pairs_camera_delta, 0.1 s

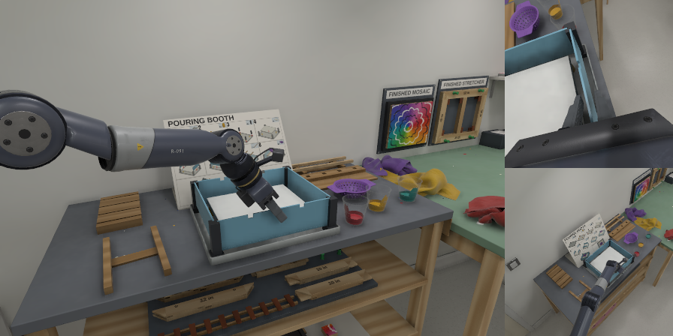R 63 111 734, 56 70 46, 34 31 -89, 24. Base. Camera 443, -4 -94 -34

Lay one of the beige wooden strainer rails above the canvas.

position x=-1 y=-6 z=-2 | base forward=+0 left=+0 turn_left=+0.0
